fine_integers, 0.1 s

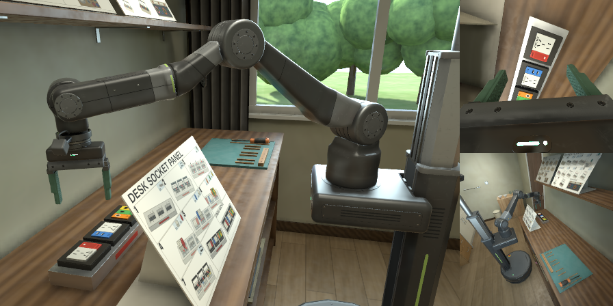R 688 379 202, 0 0 -100, 92 40 0, 95. Base. Camera 215 999 541, 20 -93 -32, -98 -21 0
68777,37866,20201,17188,26262,-54,9493,0,0,0

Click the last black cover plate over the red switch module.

68469,37705,20298,15664,27203,-59,9493,1,3,-2
